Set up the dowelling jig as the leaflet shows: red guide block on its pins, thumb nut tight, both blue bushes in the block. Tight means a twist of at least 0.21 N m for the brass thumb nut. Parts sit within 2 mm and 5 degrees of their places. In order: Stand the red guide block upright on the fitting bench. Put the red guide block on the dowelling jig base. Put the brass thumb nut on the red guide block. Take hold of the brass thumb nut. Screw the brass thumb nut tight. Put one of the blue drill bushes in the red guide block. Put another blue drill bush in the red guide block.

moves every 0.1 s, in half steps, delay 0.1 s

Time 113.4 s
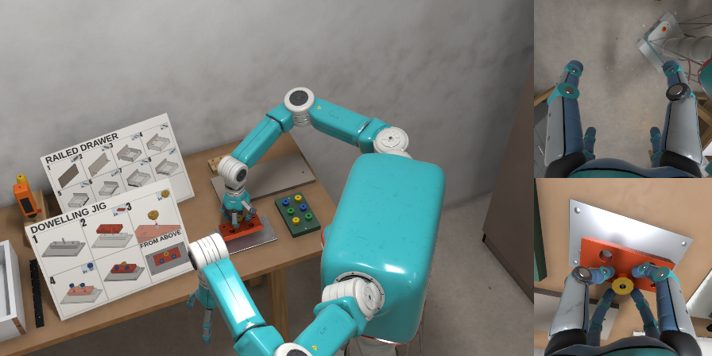C545 R460875581500600500400500503036t500475623i525500623m500525624r476500623e512802628 L460805448501600500532500595126t500573623i573500623m500427623r427500623e497766389

R502498500500382500500
R500498498500382500500
R500498500500384500500
R502498500500384500500e500500500
R502496500500382500500
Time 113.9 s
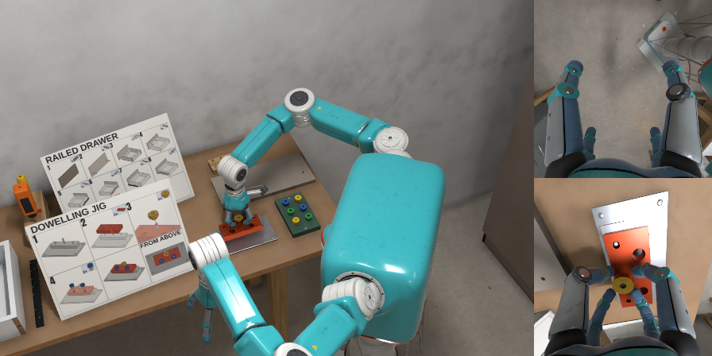C545 R460875581500600500453500412036t500475623i525500623m500525624r476500623e512803629 L460805448501600500532500595126t500573623i573500623m500427623r427500623e497766389

R500496498500382500500
R502498498502382500500
R502498500500382500500e500498500
R500498500500382500500
R500496500500384500500
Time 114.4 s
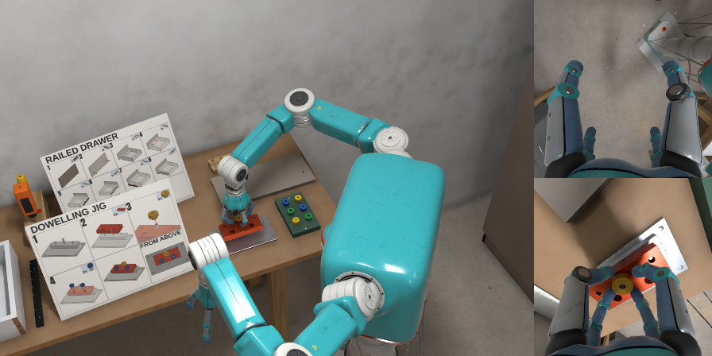C545 R460875581500600500567500426036t500475623i525500623m500525624r476500623e512804629 L460805448501600500532500595126t500573623i573500623m500427623r427500623e497766389

R502496498500384500500
R502496500500382500500e500498500
R502498500500382500500
R500498500500382500500
R500498500500390500500e500500500
